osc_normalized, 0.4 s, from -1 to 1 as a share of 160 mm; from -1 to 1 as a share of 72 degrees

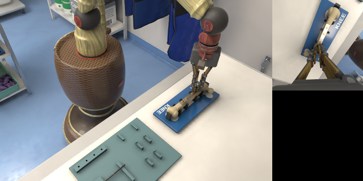R 646 -132 78, 0 0 -100, -99 -16 0, 7. Base. Camera 757 -825 730, -34 61 -72, 88 48 0

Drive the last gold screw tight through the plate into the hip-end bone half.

[0.030, -0.006, -0.002, 0.000, 0.001, -0.583, 1.00, 0.000, 0.000, 0.000]
